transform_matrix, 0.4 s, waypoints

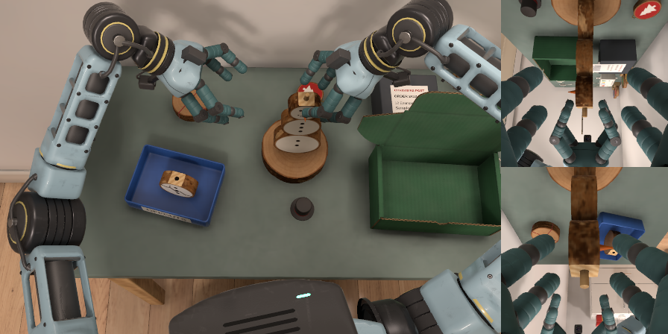R 462 -185 236, 10 48 -87, -98 20 0, 45, tips 19 -31 131, 19 30 131, -19 30 131, -19 -30 131. L 498 -47 240, -20 -70 -68, 96 -27 -1, 65, tips 19 41 131, 19 -41 131, -19 -41 131, -19 41 131. Base. Camera 88 17 975, 35 -9 -93, -21 -98 1
right matrix: -0.174 -0.980 0.100 0.462 -0.851 0.201 0.485 -0.185 -0.495 0.000 -0.869 0.236; gripper: 0.045; thumb: 0.019 -0.031 0.131; index: 0.019 0.030 0.131; middle: -0.019 0.030 0.131; ring: -0.019 -0.030 0.131
left matrix: 0.179 0.963 -0.201 0.498 0.660 -0.269 -0.701 -0.047 -0.729 -0.007 -0.684 0.240; gripper: 0.065; thumb: 0.019 0.041 0.131; index: 0.019 -0.041 0.131; middle: -0.019 -0.041 0.131; ring: -0.019 0.041 0.131
base: 0.000 0.000 0.000

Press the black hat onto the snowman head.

right matrix: -0.084 -0.995 0.046 0.394 -0.849 0.096 0.520 -0.190 -0.522 0.005 -0.853 0.256; gripper: 0.053; thumb: 0.019 -0.035 0.131; index: 0.019 0.034 0.131; middle: -0.019 0.035 0.131; ring: -0.019 -0.035 0.131
left matrix: 0.179 0.963 -0.200 0.498 0.660 -0.269 -0.701 -0.047 -0.729 -0.006 -0.684 0.240; gripper: 0.066
